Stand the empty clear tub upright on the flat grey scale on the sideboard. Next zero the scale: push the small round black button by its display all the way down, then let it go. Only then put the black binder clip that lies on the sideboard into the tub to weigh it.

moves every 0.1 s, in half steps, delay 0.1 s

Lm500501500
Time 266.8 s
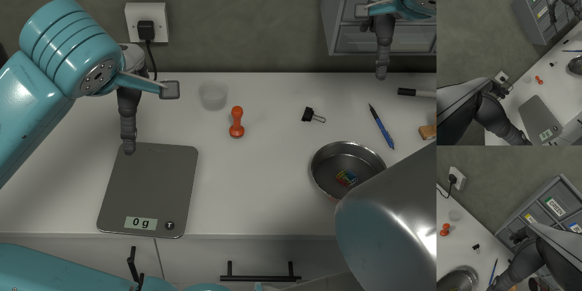C551 R561630409500600500501500600096t515488623i521606624m504606625e626606362 L470620366500600500499500400096t515512623i521394624m504394625e422618309

L506514519t500494501i500506501m500506500
L514536548t500489501i500511501m500512500
L521556575t500493502i500505501m500504500
L525568592t500483502i500510501m500506500
L528572598t500497500i500503500m500503500
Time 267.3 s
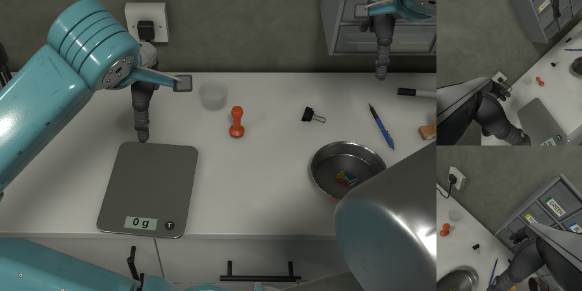C551 R561630409500600500501500600096t515488623i521606624m504606625e626606362 L473628377500600499499499400086t515503625i521403626m504402625e423618313

L529574601t500492500i500506500m500504500
L529574601t500507498i500498499m500501500
L529574601t500501500i500501500m500502500
L529574601t500504499i500497500m500499500
L527576602i500498500m500499500
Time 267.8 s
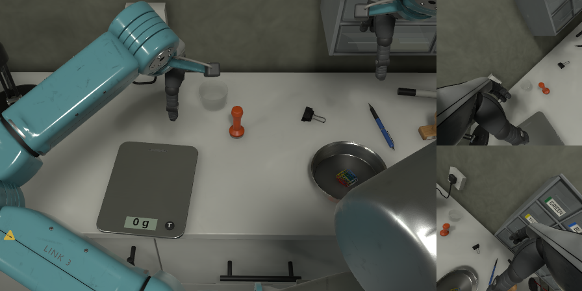C551 R561630409500600500501500600096t515488623i521606624m504606625e626606362 L480648402500600499499499400077t515499625i521408626m504406625e428618327

L527574602m500499500
L529574601
L529574601t500501500e554516569
L529576603e560520568
L527574602e566526567
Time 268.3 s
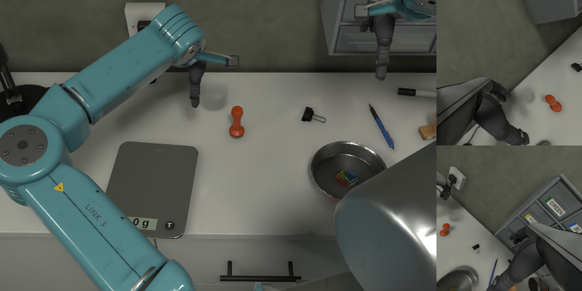C551 R561630409500600500501500600096t515488623i521606624m504606625e626606362 L487667429500600499499499400080t515501624i521406626m504405625e440621345

L527574600e574534566
L525566592e575536558
L522556577e571532545
L514536550e549524528
L505516523
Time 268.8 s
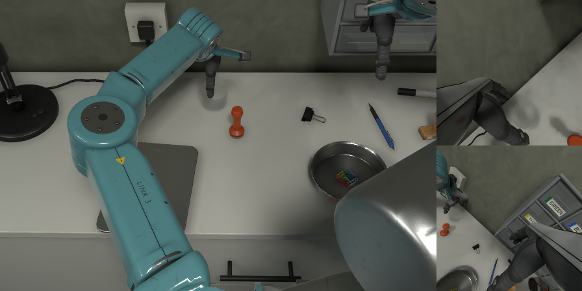C551 R561630409500600500501500600096t515488623i521606624m504606625e626606362 L493684451500600499499499400080t515501624i521406626m504405625e458629361

L501502506
hold
hold
L500534502
L498566504t500497500i500502500m500503500
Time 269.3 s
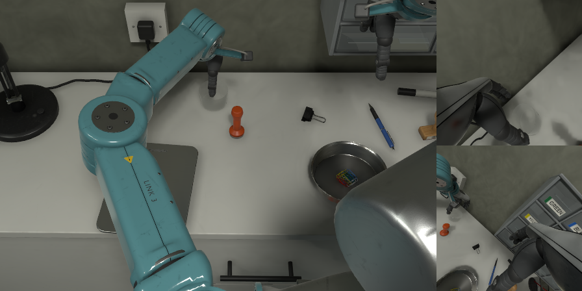C551 R561630409500600500501500600096t515488623i521606624m504606625e626606362 L494685453500600500499500400080t515501624i521406626m504405625e461631363

L500576502t500492500i500507500m500508500
L500560502t500488500i500511500m500512500
L500534500t500489500i500511500m500512500
Lt500499500i500500499m500501500
Lt500496500i500501500m500500499
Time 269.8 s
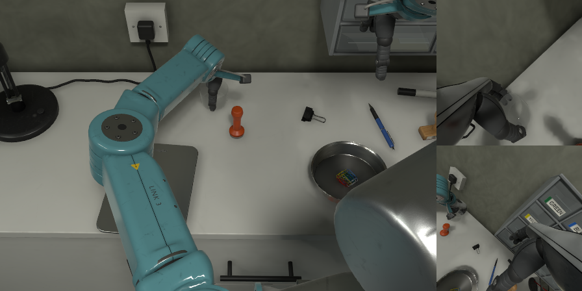C551 R561630409500600500501500600096t515488623i521606624m504606625e626606362 L493699453500600500499500400058t515490625i521416626m504418625e462638364

Lt500491500i500504500m500501500
Lt500489499i500507500m500504499
Lt501490499i500508500m500504500
Lt501490499i500509500m500505500
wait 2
L495472491
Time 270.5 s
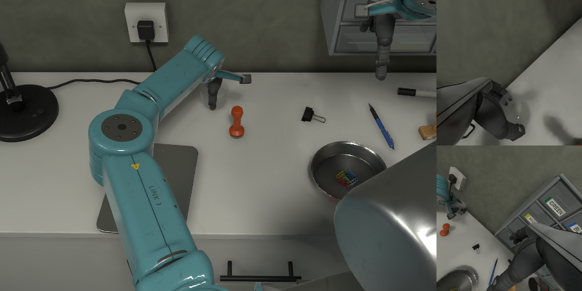C551 R561630409500600500501500600096t515488623i521606624m504606625e626606362 L493699453500600500499500400055t515488624i521417626m504419625e462638364

L488446480
L474444452e440460466
L459466424e418468449
L449486409e410478434
L447498407
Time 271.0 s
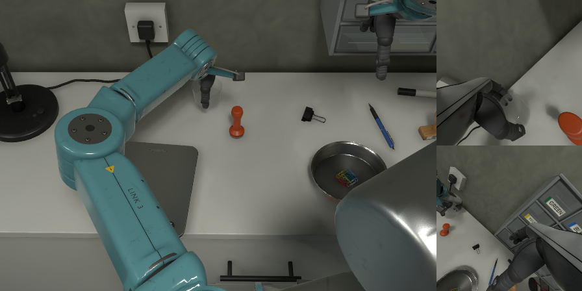C551 R561630409500600500501500600096t515488623i521606624m504606625e626606362 L489690444500600501499501400055t515488624i522417626m504419625e451632357

L450500405
L448502405
L448502405
L448502405
L448502405
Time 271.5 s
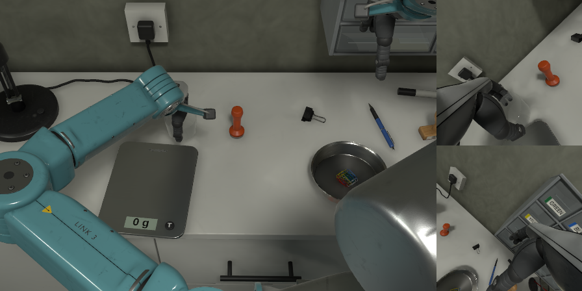C551 R561630409500600500501500600096t515488623i521606624m504606625e626606362 L475690419500600501499501400055t515488624i522417626m504419625e431632336

L449502407
L454502417
L462502433
L479502461
L492500485
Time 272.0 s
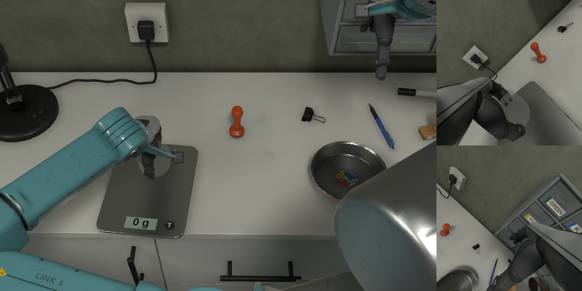C551 R561630409500600500501500600096t515488623i521606624m504606625e626606362 L464690397500600501499501400055t515488624i522417626m504419625e421635313

hold
L500500500
hold
L500508500
L500520500
L500526500
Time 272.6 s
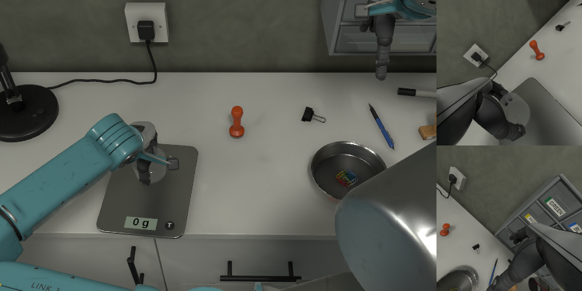C551 R561630409500600500501500600096t515488623i521606624m504606625e626606362 L463690395500600500499500400055t515488624i522417626m504419625e420635311

L500522500
L500514500t500495500i499504500m500502500
Lt500501500i500501500m500501500
L500502500i500499500m500499500
Lt500501500i500498500m500498500
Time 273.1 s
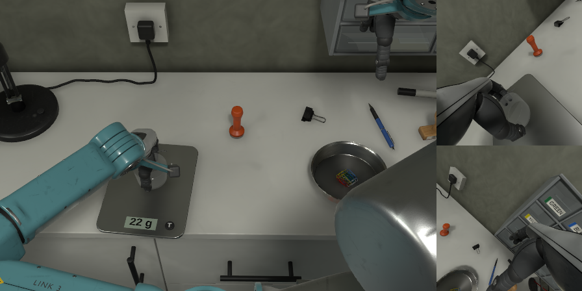C551 R561630409500600500501500600096t515488623i521606624m504606625e626606362 L463695395500600500499500400056t515489625i521417626m504419626e421636311

Lt500501500i500497500m500497500
Lt500502500i500497500m500497500
Lt500508500i500493500m500492500
Lt500507500i500495500
hold
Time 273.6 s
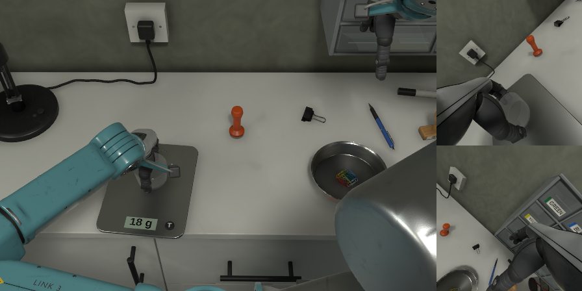C551 R561630409500600500501500600096t515488623i521606624m504606625e626606362 L463695395500600500499500400065t515493625i521412626m504414626e421636311

hold
hold
hold
L500468500t500503500i500497500m500497500
L501440496500502500500
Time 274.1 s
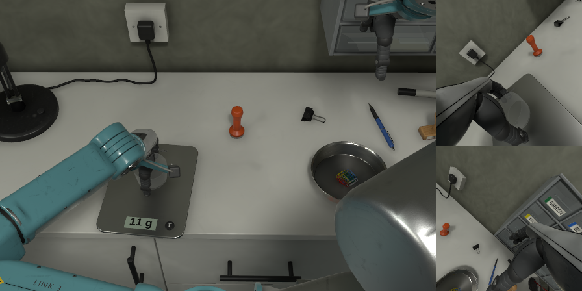C551 R561630409500600500501500600096t515488623i521606624m504606625e626606362 L463695395500600500499500400074t515498625i521409626m504409626e421636311

L507440481500514500500m500497500
L515460460500526500500
L522482440500538500500
L528496427500548500500
L530502421500552500500e498514437
